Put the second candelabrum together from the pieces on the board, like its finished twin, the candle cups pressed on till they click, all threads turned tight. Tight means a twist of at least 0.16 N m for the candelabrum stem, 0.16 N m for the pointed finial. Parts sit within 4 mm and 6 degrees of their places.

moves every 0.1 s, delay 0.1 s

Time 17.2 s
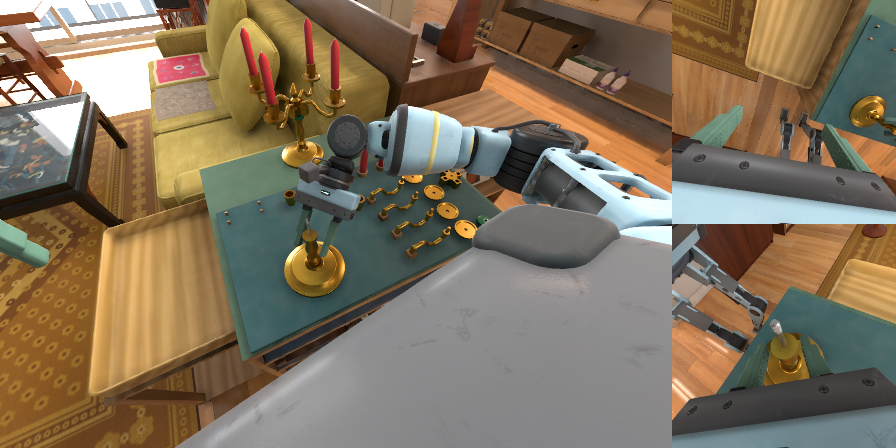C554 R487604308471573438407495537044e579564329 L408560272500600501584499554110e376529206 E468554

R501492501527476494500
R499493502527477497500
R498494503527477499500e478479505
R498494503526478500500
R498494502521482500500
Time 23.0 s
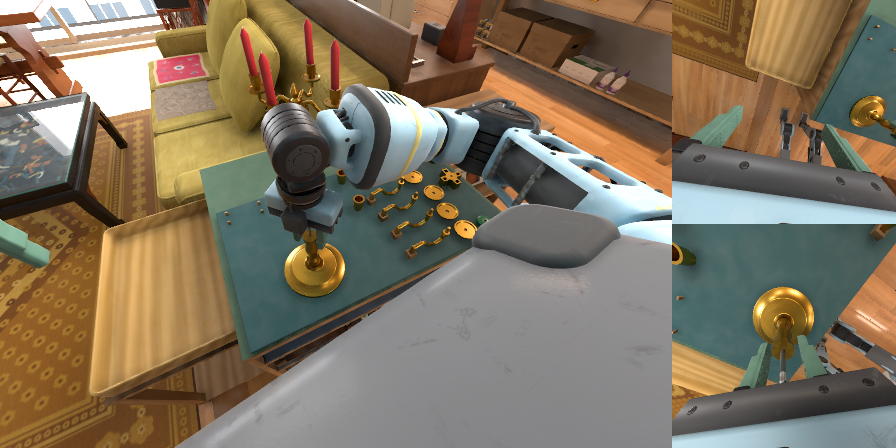C554 R487600310499600500596501473038e561559333 L408560272500600501584499554110e376529206 E468554

R500500500500445500500
R500500500500445500500
R500500500500445500500e500493501
R500500500500445500500
R500500500500446499500
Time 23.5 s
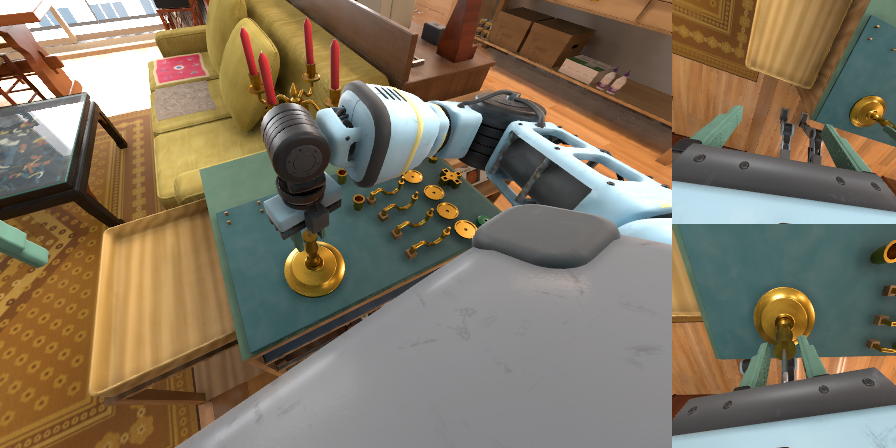C554 R487600310499600500572501569038e561555333 L408559272500600501584499554110e376529206 E468554

R500500500500445499500
R500500500500444500500
R500500500499445500500e501494501
R500500500500446500500
R500499501500445500500
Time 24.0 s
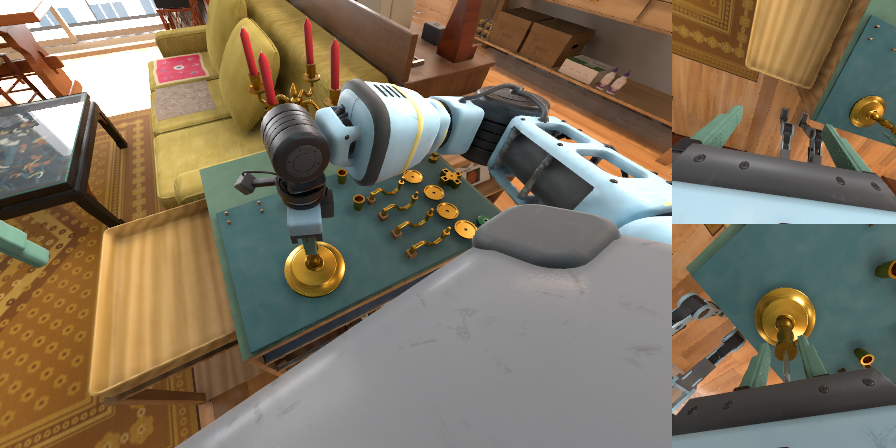C554 R487600310499600500478500598038e561553334 L408560272500600501584499554110e376529206 E468554

R500500500500445500500
R500500500500445500500e501494501
R500500500500445500500
R500499500500445500500
R500500500500445500500
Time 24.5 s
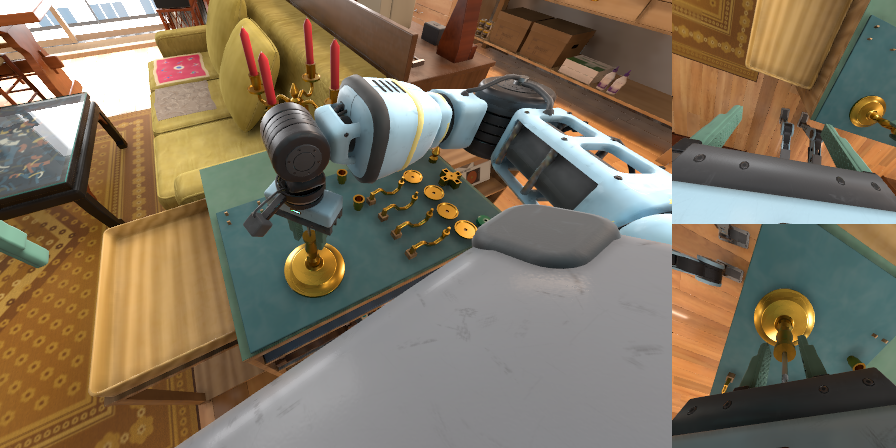C554 R487600310499600500405499532038e561551334 L408560272500600501584499554110e376529206 E468554

R500500500500445500500
R500500500500446500500e501493501
R500500500500445500500
R500500500500445500500
R500501500500445500500
